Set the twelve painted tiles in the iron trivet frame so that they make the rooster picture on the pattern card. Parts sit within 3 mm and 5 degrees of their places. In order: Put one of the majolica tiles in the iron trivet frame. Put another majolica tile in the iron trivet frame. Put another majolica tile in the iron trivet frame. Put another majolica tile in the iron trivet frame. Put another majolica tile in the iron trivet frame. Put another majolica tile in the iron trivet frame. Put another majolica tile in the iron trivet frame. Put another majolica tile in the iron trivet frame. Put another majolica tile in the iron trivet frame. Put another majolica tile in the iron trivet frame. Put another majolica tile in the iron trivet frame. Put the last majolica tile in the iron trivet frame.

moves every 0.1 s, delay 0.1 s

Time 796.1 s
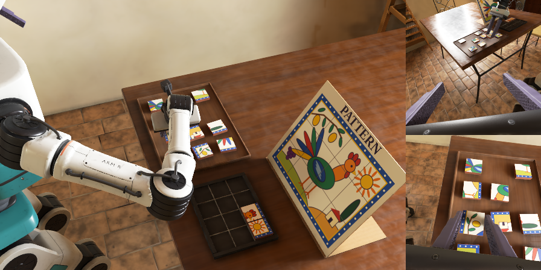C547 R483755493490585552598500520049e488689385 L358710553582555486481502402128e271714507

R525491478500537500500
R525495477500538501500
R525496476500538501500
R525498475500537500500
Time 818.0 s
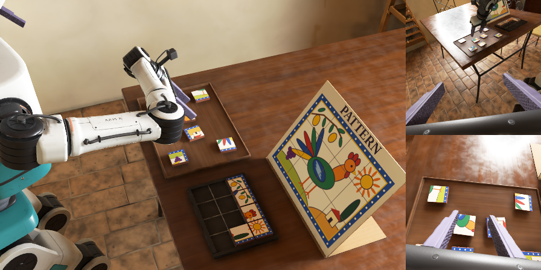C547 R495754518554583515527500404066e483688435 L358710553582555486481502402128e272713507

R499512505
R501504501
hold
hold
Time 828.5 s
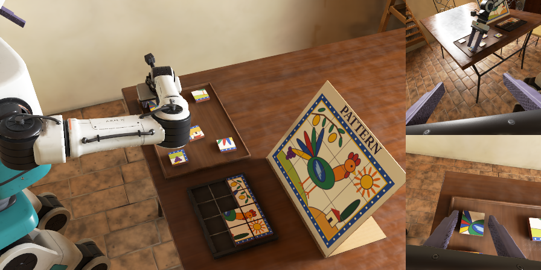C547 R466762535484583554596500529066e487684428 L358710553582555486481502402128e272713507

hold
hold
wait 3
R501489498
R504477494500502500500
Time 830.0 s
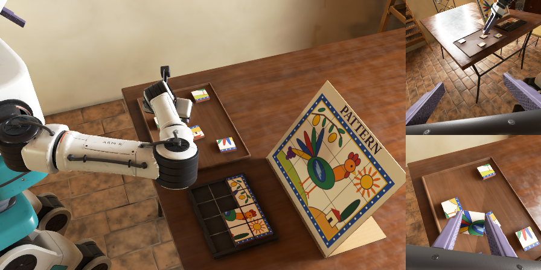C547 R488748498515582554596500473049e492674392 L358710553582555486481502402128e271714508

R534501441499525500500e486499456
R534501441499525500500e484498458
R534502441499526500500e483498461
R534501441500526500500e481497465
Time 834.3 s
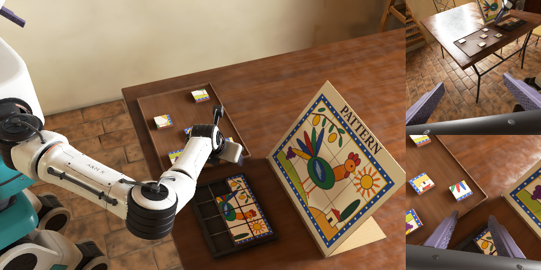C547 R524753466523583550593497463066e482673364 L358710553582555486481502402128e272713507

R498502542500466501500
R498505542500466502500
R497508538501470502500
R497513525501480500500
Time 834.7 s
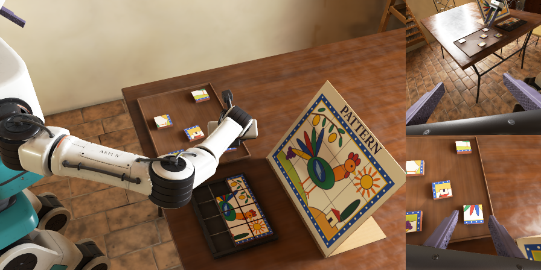C547 R523754485493583555599500512066e490676383 L358710553582555486481502402128e272713507

R499513512500490499500
hold
hold
R501500499500500500500
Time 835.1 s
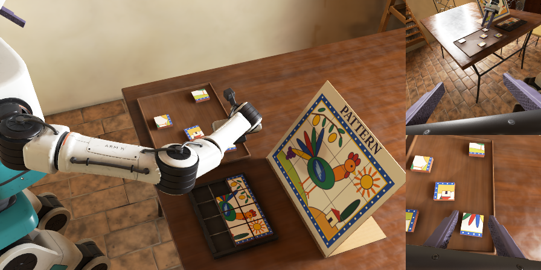C547 R523758490485583554596500526066e491681394 L358710553582555486481502402128e272713507

hold
hold
R500506500
R501511500
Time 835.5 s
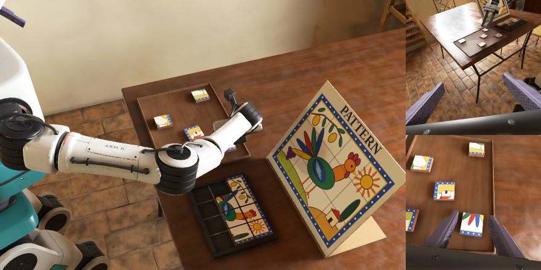C547 R523758490485583554596500526066e491681394 L358710553582555486481502402128e272713507

R501511500
R500507500
R500503500
hold
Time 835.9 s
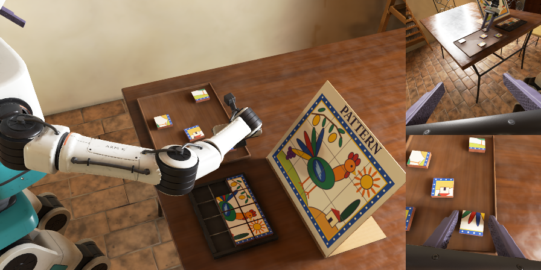C547 R523762490485583554596500526066e491683395 L358710553582555486481502402128e272713507

hold
R500500500500500500474
hold
hold
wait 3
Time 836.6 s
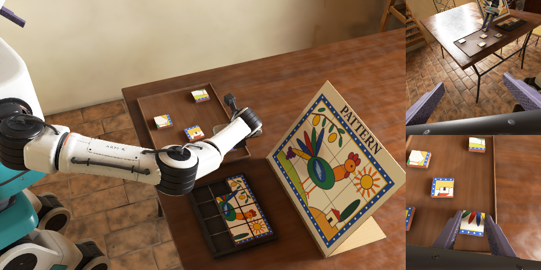C547 R523762490485583554596500526049e491683395 L358710553582555486481502402128e272713507

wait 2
R500489499500503500500
R500479496500508500500
R501479491500519500500
R501485486500528500500
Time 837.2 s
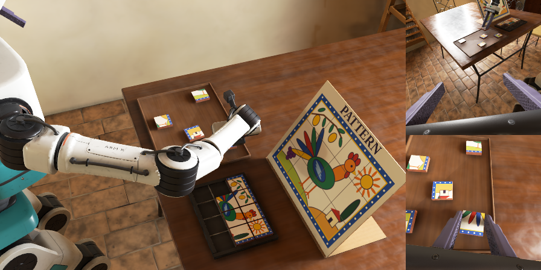C547 R523758489489583554598500521049e491680392 L358710553582555486481502402128e272713507

R500490485500531500500e495479472
R499494486500530501500
R499496486500529501500
R500498484500530501500
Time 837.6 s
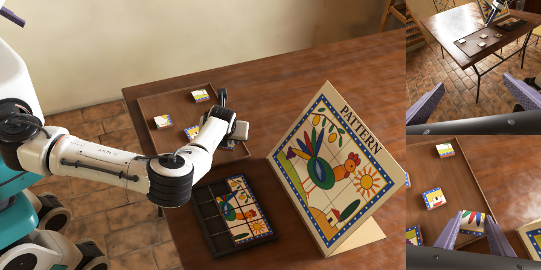C547 R523753483513583554597499477049e489672380 L358710553582555486481502402128e272714507

R501498484500531501500
R501498483500534500500
R501498481500537500500
R501498480501539500500
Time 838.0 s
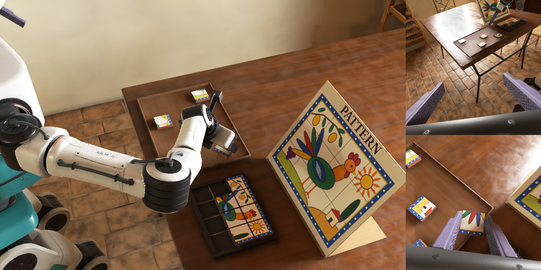C547 R523752475536584542576500435049e488671377 L358710553582555486481502402128e272713507

R500499479501540500500
R499499478500540500500
R498500478499539500500
R498501478499539500500
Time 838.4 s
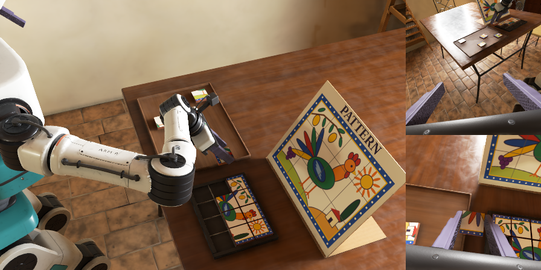C547 R523752466553583515527501404049e490674384 L358710553582555486481502402128e272713507

R497501478500540500500e505503530
R497501478500540500500
R497501479500539500500
R495502479500539501500
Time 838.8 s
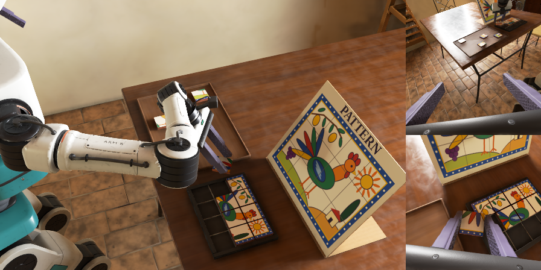C547 R522752456553583482467501405049e492676396 L358710553582555486481502402128e271714508

R495502479500539501500
R495503480500538500500
R495506481499536500500
R496510485499528500500
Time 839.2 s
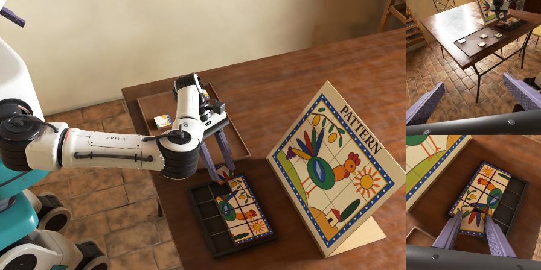C547 R520753447533584456420500440049e492680404 L358710553582555486481502402128e271714508

R497514490500517499500
R498511496501508499500
hold
R501500500500501500500
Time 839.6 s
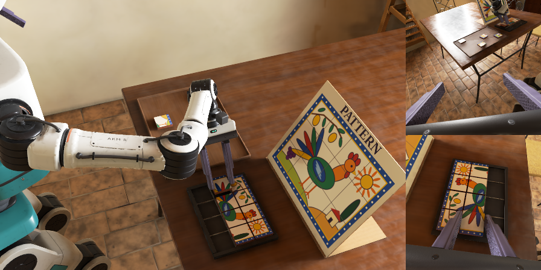C547 R518758442519583448406500467049e491683406 L358710553582555486481502402128e271714508

hold
R500500500
hold
R499503500501499497500
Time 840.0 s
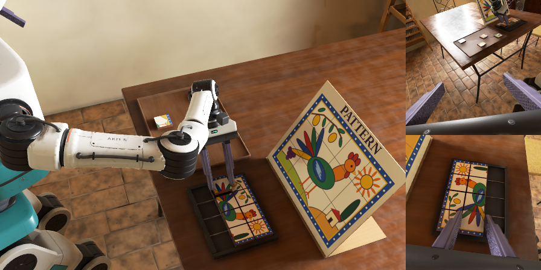C547 R519758442518583448405500468049e491683406 L358710553582555486481502402128e271714508

R499508499503499493500
R500509499503500493500
R500507500501500497500
R500504500
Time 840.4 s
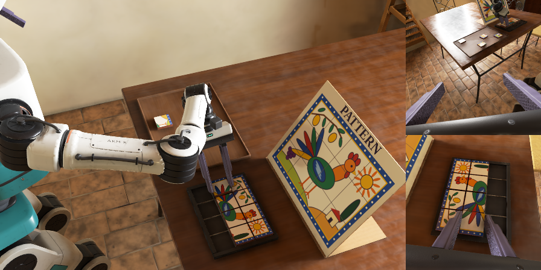C547 R518760442525583450406508467049e491684404 L358710553582555486481502402128e271714508

Re500498502
hold
hold
R500501500500500500510
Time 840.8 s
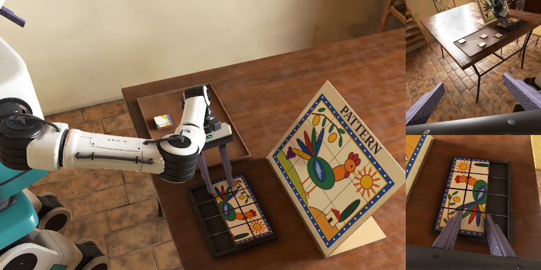C547 R518761442525583450406509467049e491684405 L358710553582555486481502402128e272713507

R500501500500500500509
hold
hold
hold
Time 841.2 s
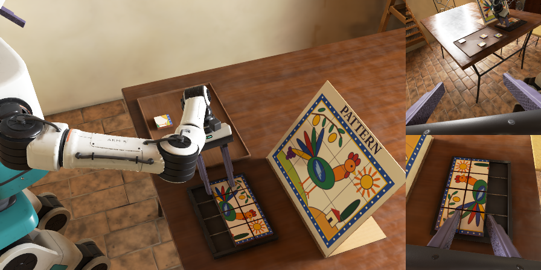C547 R518762442525583450406508467058e491684405 L358710553582555486481502402128e272713507

hold
R500490502500499500508
R499482506500495500500
R495481518500484501500
R491485531500474501500
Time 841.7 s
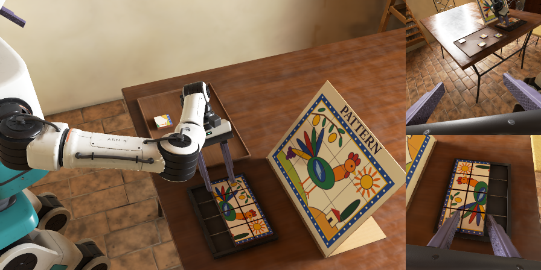C547 R518758444527583451407509464064e492683404 L358710553582555486481502402128e272713507

R489489540499468501500
R488494543499465502500
R488497543499465502500e500492513
R488499543499465501500
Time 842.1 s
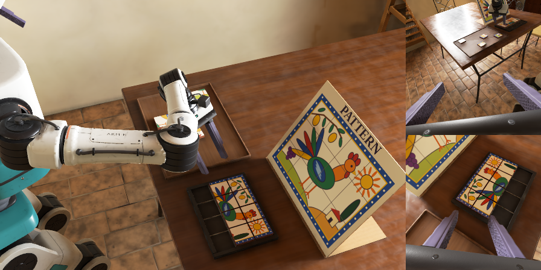C547 R514753460544583467433506426066e492680409 L358710553582555486481502402128e272713507

R487499544498465501500
R486500545498465501500
R487501545499465501500
R486502544499465501500
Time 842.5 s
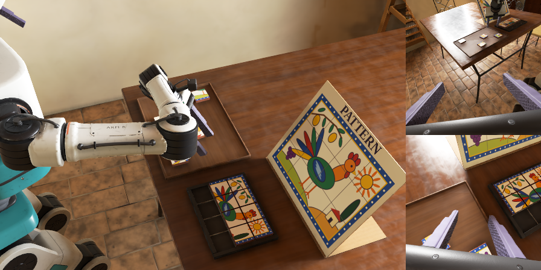C547 R508752479554584492481503402066e491678415 L358710553582555486481502402128e272713507

R486504542499466501500
R487507538499469500500e499498506
R492512526499479500500e499501505
R495514514500489500500e499504503
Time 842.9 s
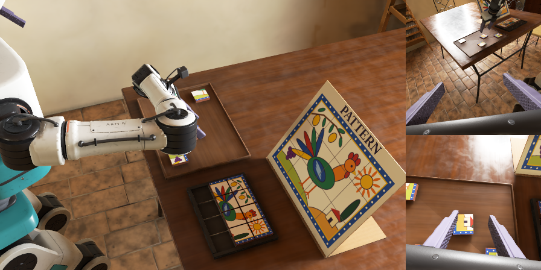C547 R502754497551584517531500405066e491677418 L358710553582555486481502402128e272713507

R498510506500495500500
hold
hold
R500500499
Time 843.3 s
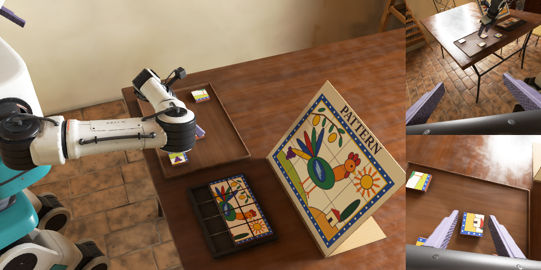C547 R501758501549584522541499409066e491678419 L358710553582555486481502402128e272713507

hold
hold
R500506500
R500511499
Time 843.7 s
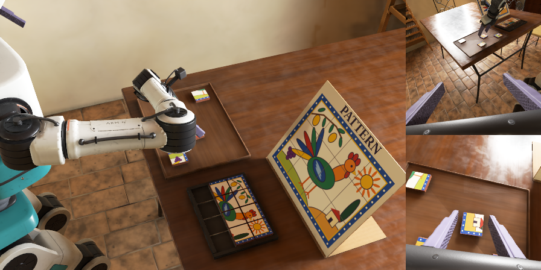C547 R501758501549584522541500409066e491678419 L358710553582555486481502402128e272713507

R500511499
R500507500
hold
hold
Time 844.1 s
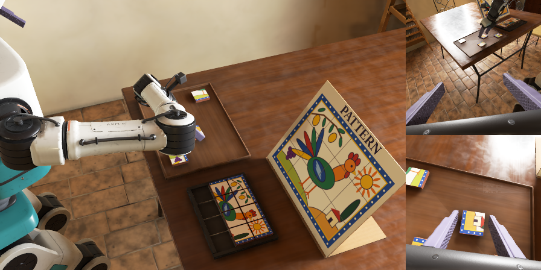C547 R501763501549584522541500409066e490680419 L358710553582555486481502402128e272713507

R500500500500500500474
hold
hold
hold
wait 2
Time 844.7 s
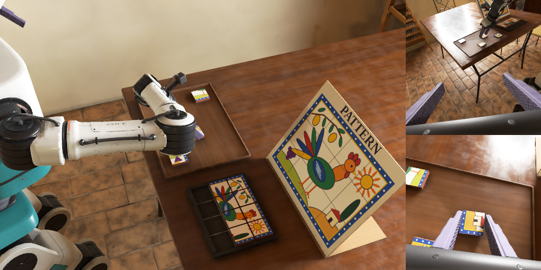C547 R501763501549584522541500409049e490680419 L358710553582555486481502402128e272713507

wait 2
R500489498
R501478493500497500500
R505474477500489500500
R509476459500481500500
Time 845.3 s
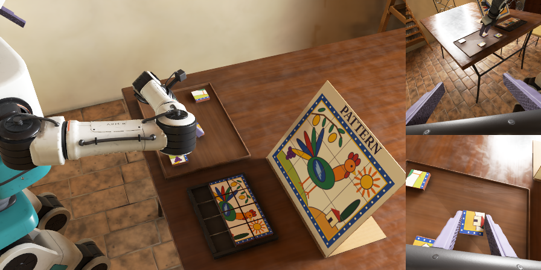C547 R501758500549584523542500409049e491678417 L358710553582555486481502402128e272713507

R511483445500476501500
R511491440500474501500e485487407
R510496442499474500500
R509497446499476500500
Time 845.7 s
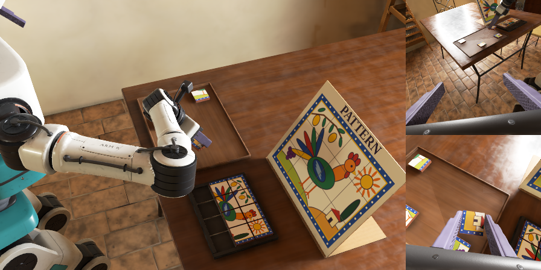C547 R505750478538584538570500429049e489671381 L358710553582555486481502402128e272713507

R508499450499477500500
R508500453500479500500
R508500455500480500500
R509500455499479500500
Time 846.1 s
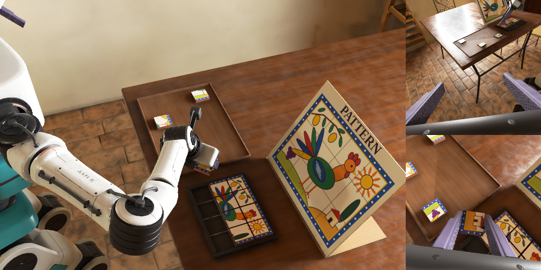C547 R509749455523584549590500457049e474671353 L358710553582555486481502402128e272713507

R508500454499479500500
R507502452500478500500
R508503449500476500500e484505489
R509504445499474500500e492505494
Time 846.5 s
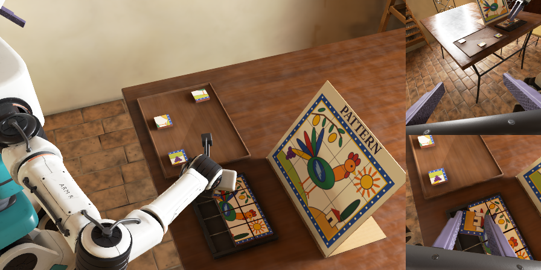C547 R512750435507584553599500487049e463672342 L358710553582555486481502402128e272713507

R509506444500474500500e499503500
R508510446500475500500
R506516461499482499500
R503520480498491499500
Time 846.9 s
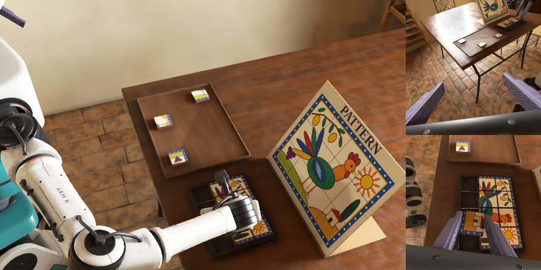C547 R516752410487584553597500524049e462674341 L358710553582555486481502402128e272713507

R500515493498496500500
hold
hold
hold
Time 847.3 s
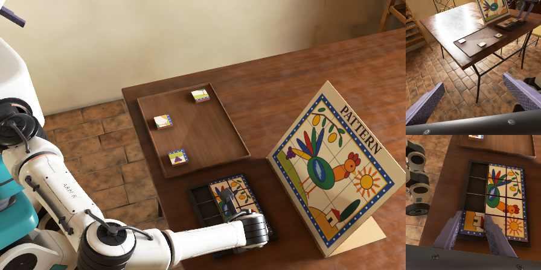C547 R517758405482584551595500533049e465673344 L358710553582555486481502402128e272713507

R500505501502500495500
R499509501503500492500
R499509500502500494500
R500506499501500498500
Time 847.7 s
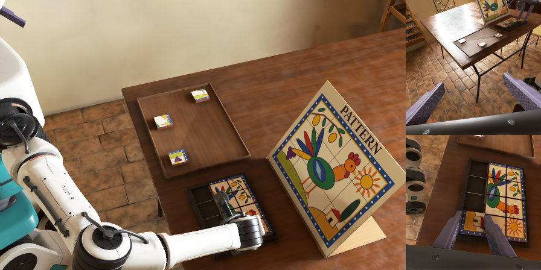C547 R517760405488584552594493533049e462674342 L358710553582555486481502402128e272713507

R500503499
R500501500
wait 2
R500501500500500500510
R500501500500500500509
hold
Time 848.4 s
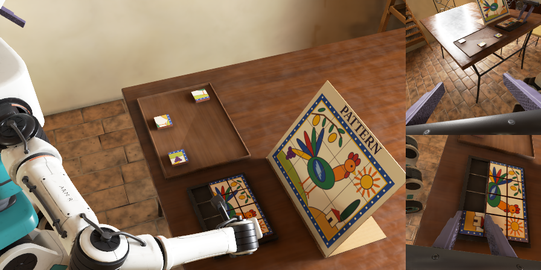C547 R517761405489584553594492533049e462674341 L358710553582555486481502402128e272713507

hold
hold
hold
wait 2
R499489503500500500508
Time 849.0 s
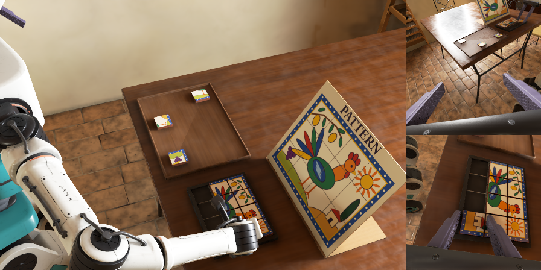C547 R517762405489584553594492533058e462674341 L358710553582555486481502402128e272713507

R496478509
R489477527
R482481545500500501500
R477487556499500501500
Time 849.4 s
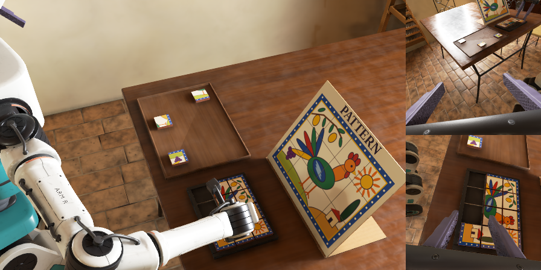C547 R514753414489584553594492532066e460673340 L358710553582555486481502402128e272713507

R476491561499500501500
R475495562500500502500
R475497562
R475498562500500501500
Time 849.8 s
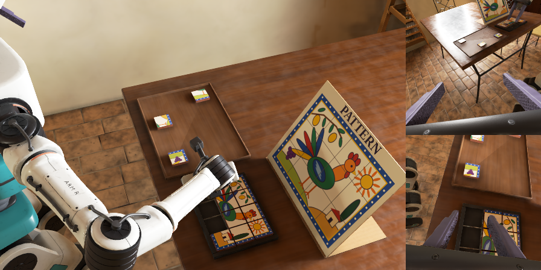C547 R503750440487585552594494533066e467672346 L358710553582555486481502402128e272713507

R475498562500500501500e530494536 Le500500500
R475499562500500502500e531491542
R476499561e529492547
R475501561500501501500e526494552
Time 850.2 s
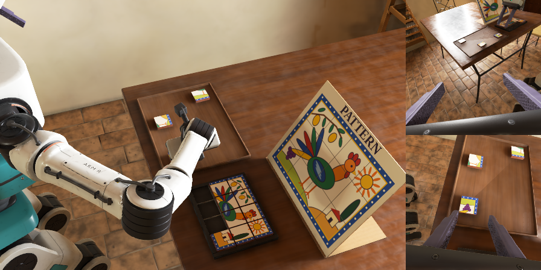C547 R492750468485585551594496533066e481669362 L358710553582555486481502402128e272713507

R475501561500501501500e522494556
R476502561500500502500e518495562
R476503561
R477507560500500501500
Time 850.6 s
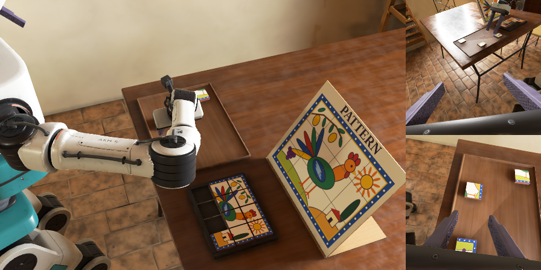C547 R481750495483585550594499533066e491667387 L358710553582555486481502402128e271714508

R479511554
R486516537
R494519518501501500500
R500513506
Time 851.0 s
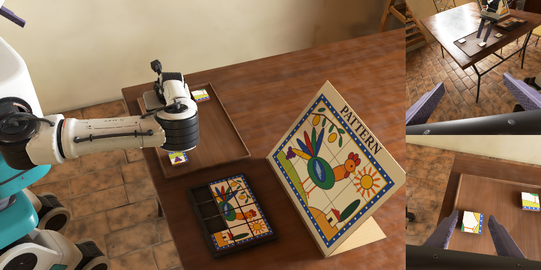C547 R472756515483585550594500533066e492669411 L358710553582555486481502402128e272713507

hold
hold
hold
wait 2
R501500500
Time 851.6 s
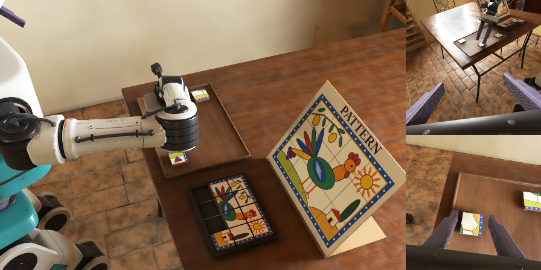C547 R473758515483585550595500532066e492671413 L358710553582555486481502402128e272713507

hold
hold
hold
R500506500
R500511499
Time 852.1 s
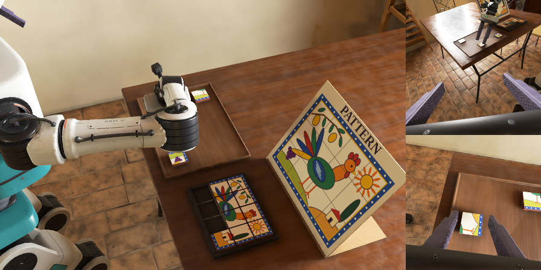C547 R473758516483585551595500532066e492671413 L358710553582555486481502402128e272713507

R499511499
R500507500
R500503501
hold
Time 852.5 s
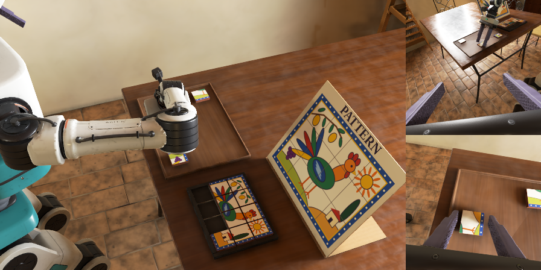C547 R473762515483585550595500532066e492673414 L358710553582555486481502402128e272713507

R500500500
R500500499500500500474
hold
hold
hold
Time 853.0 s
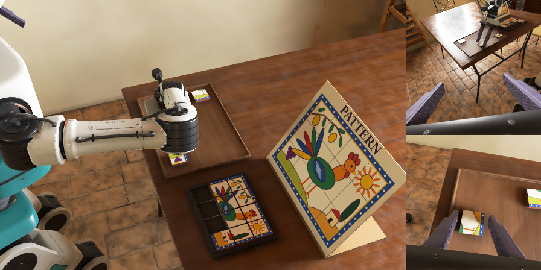C547 R473762515483585550595500532066e492673414 L358710553582555486481502402128e272713507

hold
hold
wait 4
R500500501
R499500501
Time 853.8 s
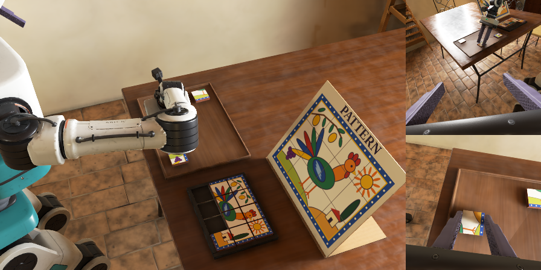C547 R473762515483585550595500532049e492673414 L358710553582555486481502402128e272713507

hold
hold
hold
R501489499500501500500e501490498
